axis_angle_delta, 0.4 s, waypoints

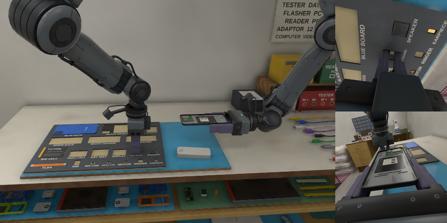R 154 -36 100, 37 93 0, 93 -37 0, 77. L 218 214 29, 2 4 -100, -93 37 0, 14. Base. Camera -499 472 499, 81 -42 -40, -46 -89 1

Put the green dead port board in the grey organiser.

right position: 0.5 0.0 0.1; rotation: -0.33 -0.94 0.00 3.7; gripper: 6.3
left position: 0.0 -0.3 1.3; rotation: -0.58 -0.81 -0.01 1.4
